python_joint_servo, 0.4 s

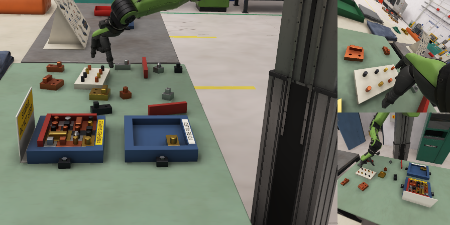R joints -8 41 89 -82 93, 358 -530 84, -1 -6 -100, 5 -100 6, 70, tips 15 -12 123, 15 101 125, 6 43 74, -10 40 66. Torso joints 931. Base. Camera 1157 830 558, -58 -71 -39, -78 62 4
arm.servo_j([-0.143, 0.717, 1.561, -1.430, 1.622])
arm.gripper.move(0.070)
arm.move_thumb(0.015, -0.012, 0.123)
arm.move_index(0.015, 0.101, 0.125)
arm.move_middle(0.006, 0.043, 0.074)
arm.move_ring(-0.010, 0.040, 0.066)
torso.move(0.931)
base.move(0.000, 0.000, 0.000)

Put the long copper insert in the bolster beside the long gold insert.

arm.servo_j([-0.148, 0.720, 1.564, -1.429, 1.627])
arm.move_thumb(0.015, -0.013, 0.123)
arm.move_index(0.015, 0.105, 0.123)
arm.move_ring(-0.010, 0.041, 0.066)
base.move(0.114, -0.007, -0.129)
